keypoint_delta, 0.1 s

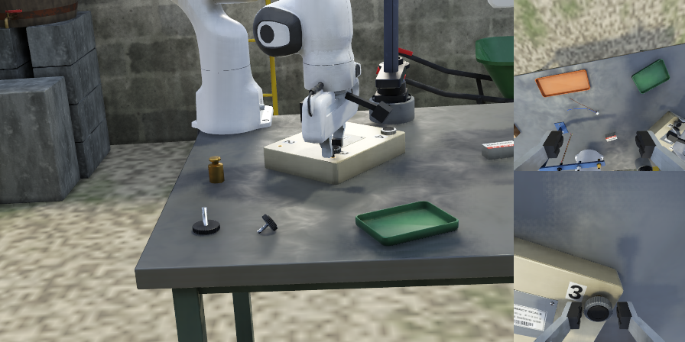R 103 439 1372, 0 100 0, -41 0 -91, 38. L 394 204 1065, 0 100 0, -97 0 25, 80. Camera 504, -2 33 94, 100 8 0

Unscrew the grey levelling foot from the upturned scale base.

R500500501520500485480500516
